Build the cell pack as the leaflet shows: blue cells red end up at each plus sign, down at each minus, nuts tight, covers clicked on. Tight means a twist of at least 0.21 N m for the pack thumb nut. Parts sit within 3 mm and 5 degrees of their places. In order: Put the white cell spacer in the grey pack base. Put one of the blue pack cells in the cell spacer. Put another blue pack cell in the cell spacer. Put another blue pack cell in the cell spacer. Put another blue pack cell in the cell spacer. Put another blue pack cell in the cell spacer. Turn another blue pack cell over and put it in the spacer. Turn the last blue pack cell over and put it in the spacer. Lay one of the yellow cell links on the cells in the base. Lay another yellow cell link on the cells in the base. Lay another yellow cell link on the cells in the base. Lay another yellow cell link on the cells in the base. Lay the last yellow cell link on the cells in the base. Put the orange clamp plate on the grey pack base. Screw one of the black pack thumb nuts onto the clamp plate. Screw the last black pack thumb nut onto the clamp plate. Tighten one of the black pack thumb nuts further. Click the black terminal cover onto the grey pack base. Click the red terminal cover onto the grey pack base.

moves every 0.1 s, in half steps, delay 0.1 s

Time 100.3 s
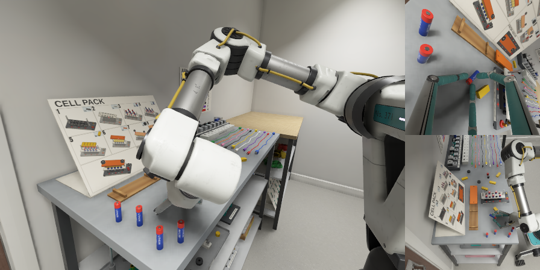C515 R483577360471564571567461563026t500481699i517510699m483510699e516478380

Rt500497501
Rt500497501
hold
Rt500496501
hold
R501498498500498500500
R499490502490492497500t500496501
R500480506478482491500t500495501
R499472516459466483500
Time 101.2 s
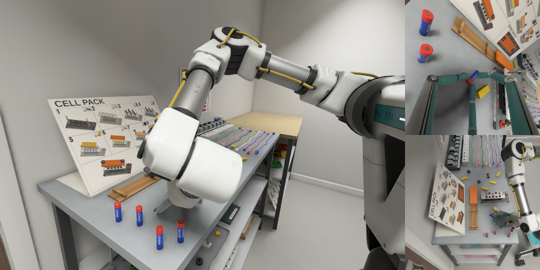C515 R483577360470565570566462564027t500480699i517510699m483510699e516477380

R499470525443452474500t500501500
R497470529432444471500t500503499
R494472532427438467500
R492478531424436468500
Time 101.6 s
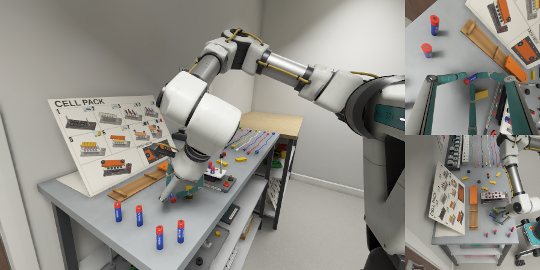C515 R482574361467584543546475585028t500478700i517510699m483510699e527472407

R488480532422436468500
R486484531422436468500
R482488532422438468500
R480492531422436469500
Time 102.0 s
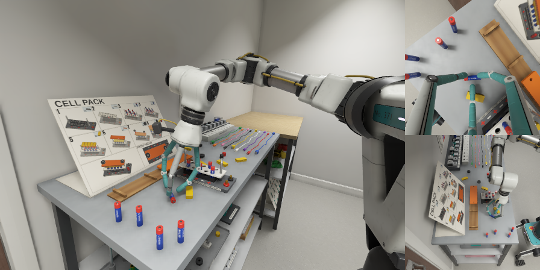C515 R482572364481597488507514599028t500479699i517510699m483510699e551490443

R479498529422436469500
R480502525423438470500
R481506521427442471500
R486510512441452475500
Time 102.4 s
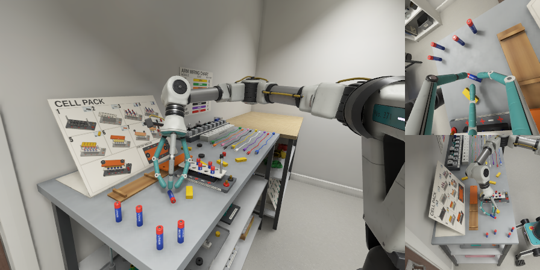C515 R480571366509584447482554582028t500479699i517510699m483510699e552510445

R491514508457466483500
R497512501476480490500
hold
R503500497496496499500
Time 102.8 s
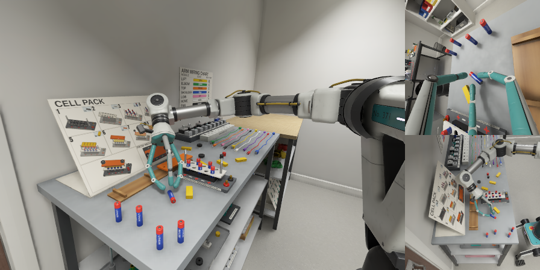C515 R480572367527568432474573564028t500479699i517510699m483510699e546518441

hold
hold
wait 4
R501510498500498500500
R501522498
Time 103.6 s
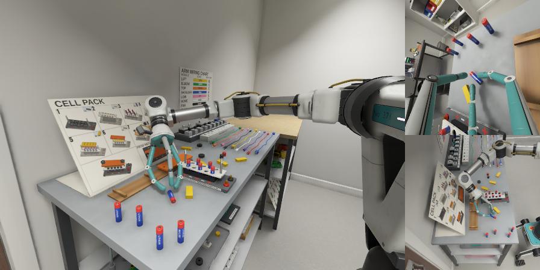C515 R480572367529567432474574562028t500479699i517510699m483510699e546519440

R501530498
R501528498500498500500
R501518496
hold
